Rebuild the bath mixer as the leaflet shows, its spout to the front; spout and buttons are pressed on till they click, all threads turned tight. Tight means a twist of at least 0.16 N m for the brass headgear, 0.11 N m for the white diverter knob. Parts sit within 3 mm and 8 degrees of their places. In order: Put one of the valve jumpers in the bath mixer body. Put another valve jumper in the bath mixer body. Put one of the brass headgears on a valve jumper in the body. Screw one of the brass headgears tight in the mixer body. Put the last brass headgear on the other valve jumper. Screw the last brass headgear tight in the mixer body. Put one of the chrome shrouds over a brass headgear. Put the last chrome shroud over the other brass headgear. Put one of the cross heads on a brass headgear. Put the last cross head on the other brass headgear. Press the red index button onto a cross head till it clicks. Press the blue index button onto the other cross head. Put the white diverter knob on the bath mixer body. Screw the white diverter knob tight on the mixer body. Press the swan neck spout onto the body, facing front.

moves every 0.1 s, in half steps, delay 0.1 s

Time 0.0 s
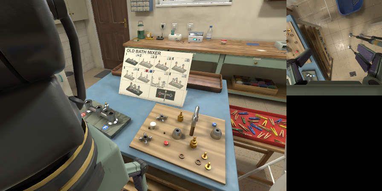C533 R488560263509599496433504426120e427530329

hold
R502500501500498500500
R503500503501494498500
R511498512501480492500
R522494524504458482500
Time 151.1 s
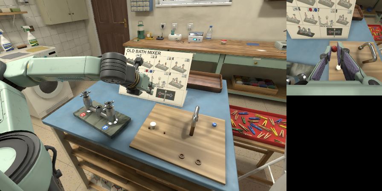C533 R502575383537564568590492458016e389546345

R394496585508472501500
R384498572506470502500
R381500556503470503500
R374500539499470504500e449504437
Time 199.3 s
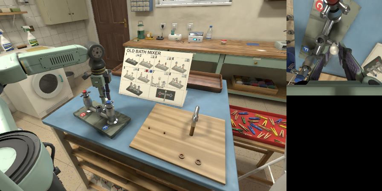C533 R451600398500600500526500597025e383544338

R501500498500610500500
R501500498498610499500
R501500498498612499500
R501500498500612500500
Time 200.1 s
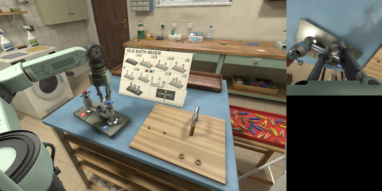C533 R451600398500600501595500469025e382554341

R501502498499614502500
R501502498499614502500
R501502498500612500500
R501502498500612500500e501490498
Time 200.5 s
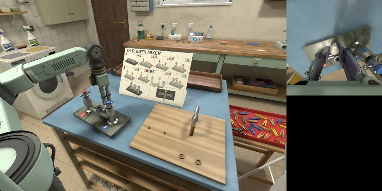C533 R452600398500600500542500409025e382556342

R501502498499612502500e501480496
R501502498499610502500
R499502497500610500500e499510502
R499502497500610500500e501492498
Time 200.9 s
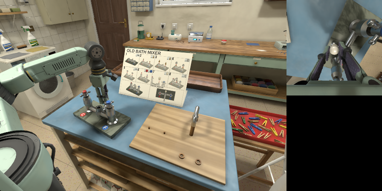C533 R452600398500600500461500408025e382555341

R501502498500610500500
R501502498500612500500
R501502498500612500500e499508502
R498502499500606500500e499486496
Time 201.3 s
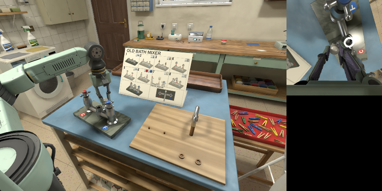C533 R452600398500600500410500456025e382555342

R498502499500586500500
R500502500500560500500
R500502500500538500500
R500502500500522500500
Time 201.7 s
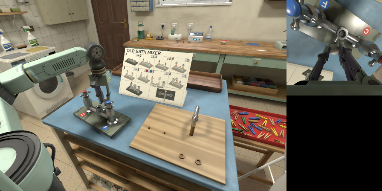C533 R452601398500600500402500517025e382554341

hold
hold
R500502500500502500514
hold
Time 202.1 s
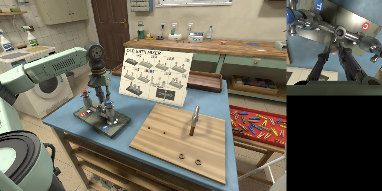C533 R452601398500600500404500527025e382555341

hold
hold
hold
hold
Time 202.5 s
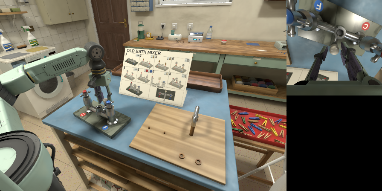C533 R452601398500600500404500528039e382555341

R500484500
R501466498502498501500
R505440497509492499500
R511422499518484495500
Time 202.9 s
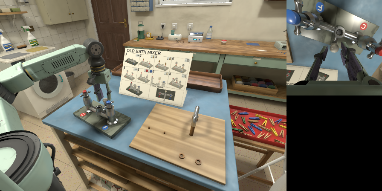C533 R452594397500600503403500525039e383551341

R522416497533470488500
R531420495548458482500
R538424493552454475500
R543428491551452466500
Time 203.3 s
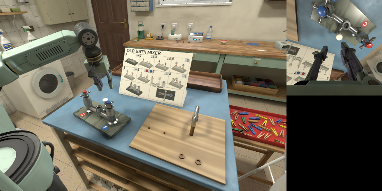C533 R457578397506595530400505503039e379545335

R552432488547450459500
R560440484541454452500
R571448481531456445500
R583456479520458439500
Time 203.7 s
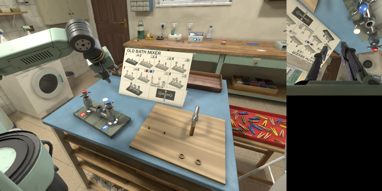C533 R471563393517574566415545472039e376540328

R593468473507462435500
R598480471496464434500
R600488470485468436500
R605494467479470436500
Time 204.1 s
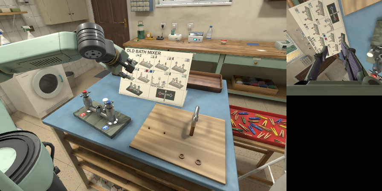C533 R492558387531563572455576453039e385538337

R603498468474474439500
R604500466471474442500
R605500467466474443500
R605502467465474445500
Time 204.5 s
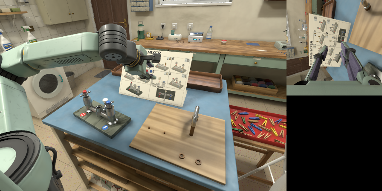C533 R512557381542561567494575435039e396538347

R605508467460470447500
R601514468457468450500e594518547
R599522467454462455500
R592534469451458463500
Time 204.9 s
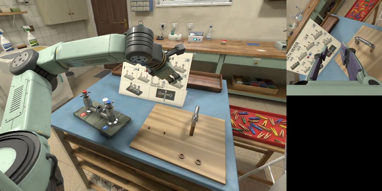C533 R534559374551562560536547420039e414540357

R583546472452452474500
R573558477451446484500
R561568480454442491500
R550574481460442500500
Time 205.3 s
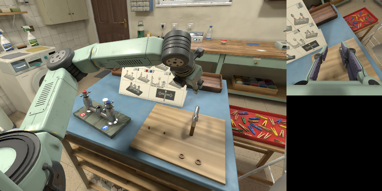C533 R551570369541574553571510430039e438542363

R537574485472452503500
R522566490482466503500
R509552497491482501500
R504534499
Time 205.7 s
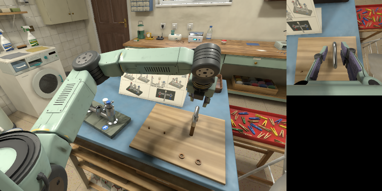C533 R559586366523585548590500455039e458546364

R500516500
R500504500500500500500
R500500500
hold
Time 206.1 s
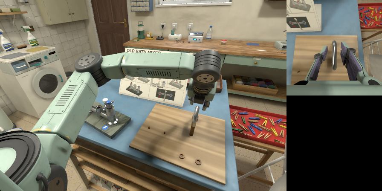C533 R559588366523585548590500456039e459547364

hold
R500506500
R500514500
R499526502
R499534502
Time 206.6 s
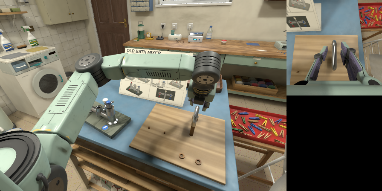C533 R559590366523585548590500456039e459548364

R500534500
R500530500
R501520498
R500512500
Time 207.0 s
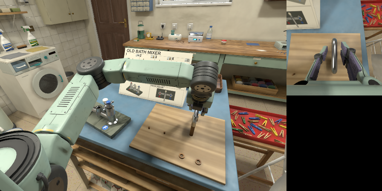C533 R559597366523585548590500456039e459551365

R500506500
hold
R500500500498500499461
hold
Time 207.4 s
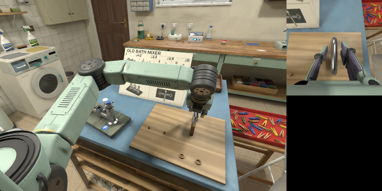C533 R559598366523585548590500456039e458551365

hold
hold
hold
hold
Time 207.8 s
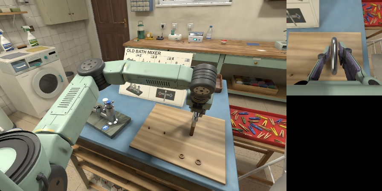C533 R559598366524585547590500456018e458551365

hold
hold
hold
hold
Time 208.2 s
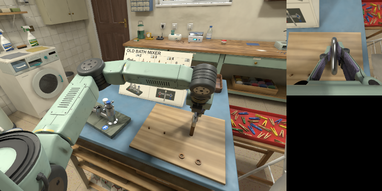C533 R559598366524585547590500456017e458552365

hold
hold
R498486499
R498466499503500499500
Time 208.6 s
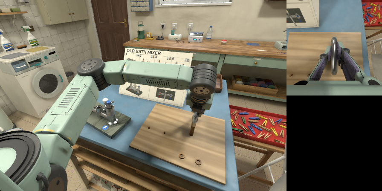C533 R559598366524585547590500456017e458551365

R491436501504502493500e484480497
R480414504506504487500
R460410508511508474500
R438416516519510462500
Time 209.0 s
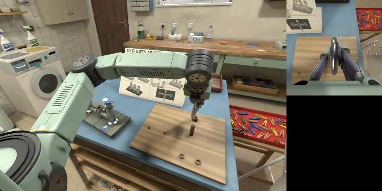C533 R556584367531581550588495453017e454548365

R415428529523510463500
R399440545523508474500
R392460560522502490500
R383476567522496505500
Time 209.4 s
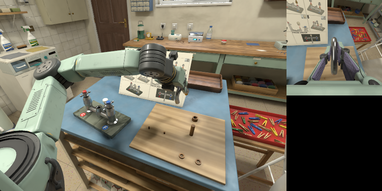C533 R533569376551561560583485446017e417551362

R380490564518494514500
R375496560514492521500
R368498551513488525500
R364498538510488526500
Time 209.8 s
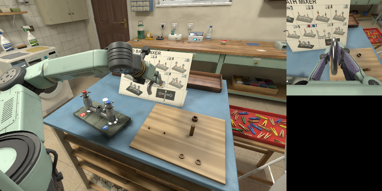C533 R506567389539560570586503450017e395552351

R364500523508490526500
R361502514504490527500
R362504503500492525500
R361504495495494522500
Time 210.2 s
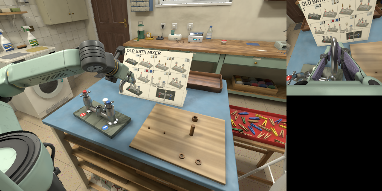C533 R477567392523563574587521456017e376553334

R361510482484498516500
R368514472474504508500
R387520465465510497500
R404526458457512490500
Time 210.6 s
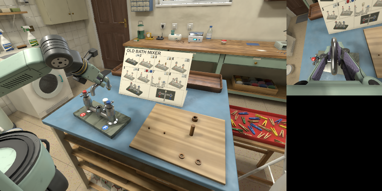C533 R452570387519573565585521451017e365560319

R435536462462512488500
R459544472472510489500
R482540486485506495500
R496530494
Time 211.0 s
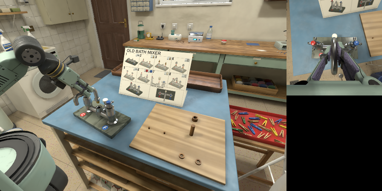C533 R439577380531584544582501442017e359572306

R501516498498500499500
R500506500
hold
hold
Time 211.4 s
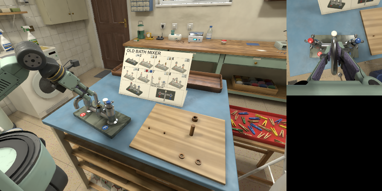C533 R439581379531585543581500442017e359575305

hold
R502502501
R502506501
R500510500
R500510500
R500508500
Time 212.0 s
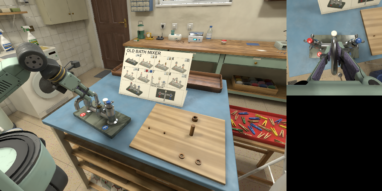C533 R439582380531585543581500442017e359577305

R500508500
R500510500
R500514500
R500510500
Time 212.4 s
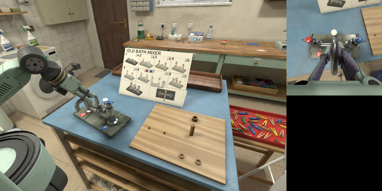C533 R439584380531585543581500442017e358578305

R500508500500500500500
R500508500
R500510500
R500512500
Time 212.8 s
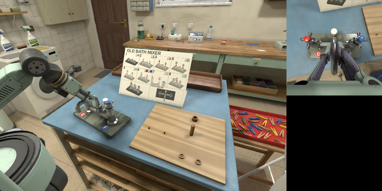C533 R439586380531585543581500442017e358579304

R500516500
R501520503
R501522503
R501526503
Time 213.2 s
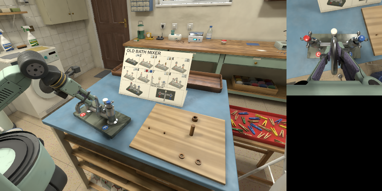C533 R438587379532584544581500442017e358581303

R501530503
R499500502497500501500
R501496503
hold
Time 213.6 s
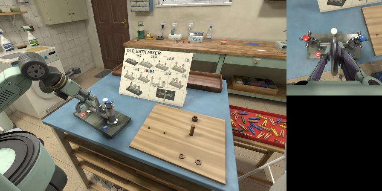C533 R439588379532584544581499442017e358581303

hold
hold
hold
R499494502497500503500
hold
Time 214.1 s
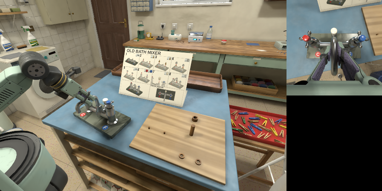C533 R439588379532584543581499442017e358580304

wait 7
R501496503
R501498503
R499500502
hold
hold
R500500500500500500500
hold
hold
hold
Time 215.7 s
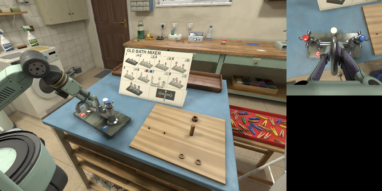C533 R439587379531585542581499442017e358580304

hold
hold
hold
hold
R500500500500500500518
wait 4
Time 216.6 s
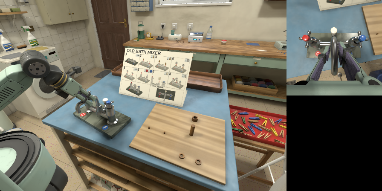C533 R439587379531585542581499442033e358580304

hold
hold
hold
R500486500
R501468503502500501500
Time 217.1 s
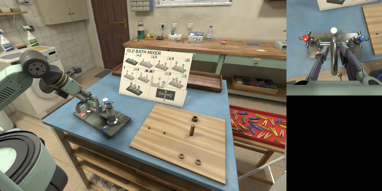C533 R439586379531585542581499442035e358579304

R504446508503492499500
R505428518503482497500
R510422539513466498500
R516424562523452499540
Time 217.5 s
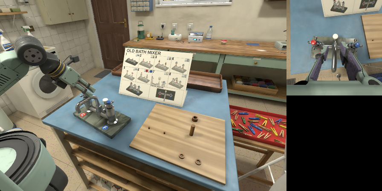C533 R440573384526583550588501453035e360567308

R521426572532450500540
R519432569534454499540
R516440560532458493540
R512454546526466490534
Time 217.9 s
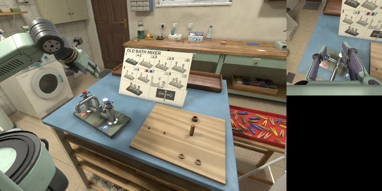C533 R444558398506569572599505487054e365550316

R507472530520476490500
R505486518511484491500
R502494507506492496500
hold
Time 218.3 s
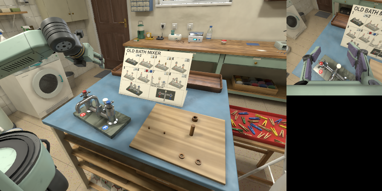C533 R445554402500562578600500500080e368547319

hold
hold
hold
hold
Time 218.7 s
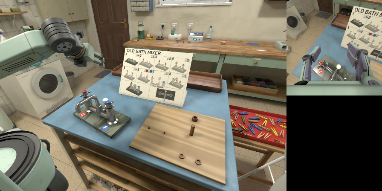C533 R445554402500561579600500500080e368547319

hold
hold
hold
hold
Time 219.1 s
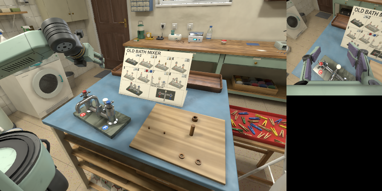C533 R445554402500561579600500500080e368547319

done
